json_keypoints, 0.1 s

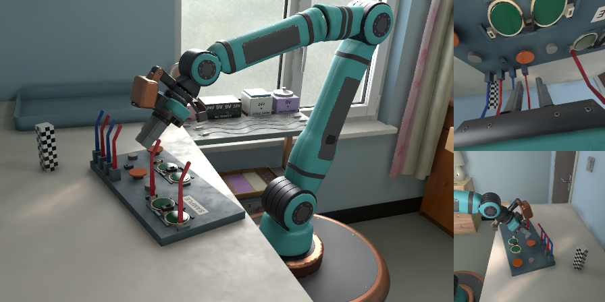R 513 157 114, 62 26 -74, -38 92 0, 26. Camera 545 1182 539, -21 -89 -40, -98 21 4
{"arm": {"points": [438.2, 126.0, 202.5, 521.9, 136.1, 114.1, 504.4, 178.6, 114.3]}}

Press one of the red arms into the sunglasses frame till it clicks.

{"arm": {"points": [480.6, 128.7, 228.8, 558.0, 136.2, 134.5, 540.5, 178.7, 134.7]}}
